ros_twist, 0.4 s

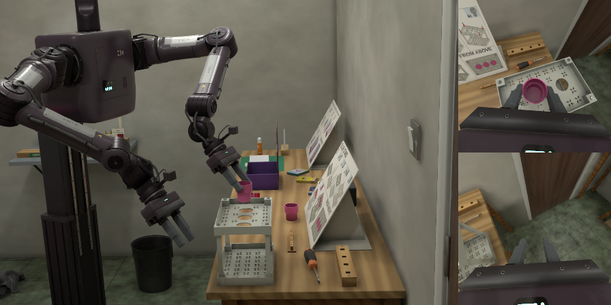R 548 -321 216, 64 -4 -77, -6 -100 0, 34. L 537 47 251, 64 -2 -77, -4 -100 -1, 48. Base. Camera 1325 -1576 787, -44 87 -23, 90 44 -5

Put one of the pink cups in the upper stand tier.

right_twist: {linear: {x: 0.000, y: 0.000, z: 0.000}, angular: {x: 0.00, y: 0.00, z: 0.00}}
right_gripper: {position: 0.034}
left_twist: {linear: {x: 0.040, y: -0.082, z: -0.023}, angular: {x: 0.00, y: -0.02, z: -0.60}}
left_gripper: {position: 0.044}
cmd_vel: {linear: {x: 0.000, y: 0.000}, angular: {z: 0.000}}
